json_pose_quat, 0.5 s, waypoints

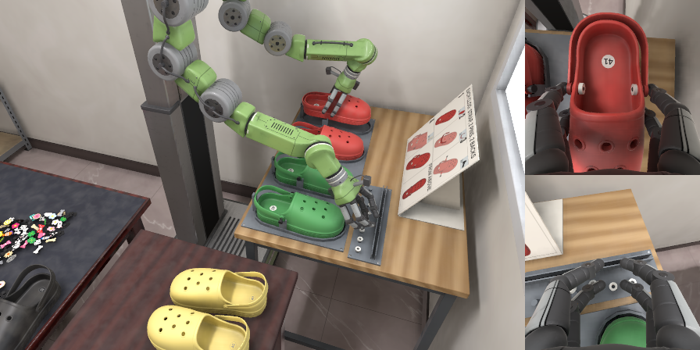R 618 -238 60, 66 -11 -75, -16 -99 0, 22, tips 18 -19 147, 18 19 147, -18 19 146, -18 -19 146. L 388 322 89, -38 8 -92, 0 100 8, 110, tips 18 57 150, 18 -69 147, -18 -61 149, -18 46 152. Base. Camera 615 -1040 898, -28 70 -66, 94 35 -3
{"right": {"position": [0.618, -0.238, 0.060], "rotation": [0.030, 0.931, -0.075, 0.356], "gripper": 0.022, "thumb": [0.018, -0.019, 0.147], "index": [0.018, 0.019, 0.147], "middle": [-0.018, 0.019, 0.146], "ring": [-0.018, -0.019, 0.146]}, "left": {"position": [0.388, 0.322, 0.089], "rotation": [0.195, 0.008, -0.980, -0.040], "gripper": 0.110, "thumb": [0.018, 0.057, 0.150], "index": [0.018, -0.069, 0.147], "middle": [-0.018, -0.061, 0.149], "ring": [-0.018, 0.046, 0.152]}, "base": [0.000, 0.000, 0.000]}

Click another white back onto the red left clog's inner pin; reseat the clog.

{"right": {"position": [0.618, -0.239, 0.060], "ring": [-0.018, -0.019, 0.147]}, "left": {"position": [0.388, 0.323, 0.085], "rotation": [0.196, 0.005, -0.980, -0.023], "gripper": 0.095, "thumb": [0.019, 0.008, 0.145], "index": [0.018, 0.009, 0.136], "middle": [-0.019, 0.011, 0.134], "ring": [-0.019, -0.020, 0.129]}}
